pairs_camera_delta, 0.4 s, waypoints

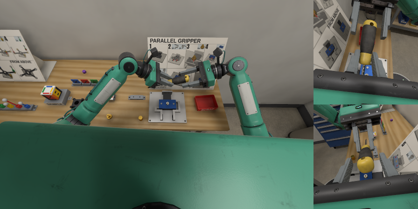R 125 -116 564, -94 18 30, -2 -89 46, 60. L 63 -109 575, 84 24 49, 2 89 -45, 26. Base. Head 4 63. Camera 678, 0 -45 -89

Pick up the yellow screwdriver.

R: position x=-26 y=+5 z=+8 rotation rx=+0.0 ry=+0.0 rz=+0.1 | L: position x=+0 y=+0 z=+0 grip=-26 | base forward=+0 left=+0 turn_left=+0.0 | head pan=-0.1 tilt=-0.1
